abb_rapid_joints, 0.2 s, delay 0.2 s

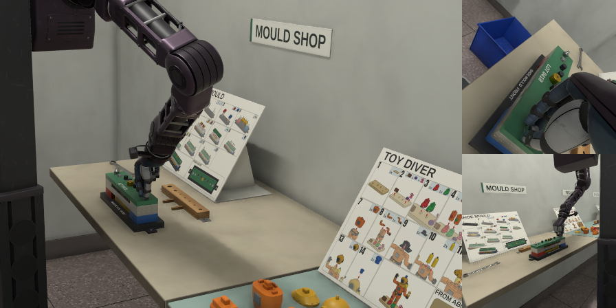R joints 11 66 -80 117 37 -19 -15, 195 -155 88, 0 -1 -100, 24 97 -1, 6, tips 13 26 105, 19 43 105, 5 46 106, -8 34 51, -17 33 46. Torso joints 853. Base. Camera -673 -1326 594, 68 68 -27, 72 -70 4
MoveAbsJ [11.4,66.0,-79.6,117.1,37.0,-19.2,-15.4], vmax, fine, tool0;
g_MoveTo 5.8;
Set_thumb [12.9,26.2,104.6];
Set_index [19.1,43.4,104.7];
Set_middle [4.9,45.8,105.6];
Set_ring [-8.2,33.7,51.4];
Set_little [-17.4,33.1,46.1];
Set_torso [852.9];
Set_base [0.0,0.0,0.0];

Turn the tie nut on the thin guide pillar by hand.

MoveAbsJ [-28.4,54.4,-41.5,122.8,-11.7,-33.3,40.9], vmax, fine, tool0;
g_MoveTo 0.0;
Set_thumb [13.2,40.3,100.5];
Set_index [18.6,40.6,103.8];
Set_middle [5.2,38.3,101.9];
Set_ring [-8.2,34.6,48.1];
Set_little [-17.7,34.1,43.5];
Set_torso [851.6];
